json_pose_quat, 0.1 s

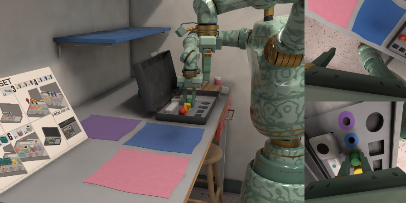R 432 -54 49, 0 0 -100, -98 21 0, 27. L 383 376 267, 0 0 -100, 0 -100 0, 110. Base. Camera 438 1433 469, 11 -96 -27, -99 -11 -1
{"right": {"position": [0.432, -0.054, 0.049], "rotation": [0.000, 0.629, -0.778, 0.000], "gripper": 0.027}, "left": {"position": [0.383, 0.376, 0.267], "rotation": [0.000, 1.000, 0.001, 0.000], "gripper": 0.110}, "base": [0.000, 0.000, 0.000]}

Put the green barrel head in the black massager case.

{"right": {"position": [0.432, -0.054, 0.045], "rotation": [0.000, 0.629, -0.777, 0.000], "gripper": 0.025}}
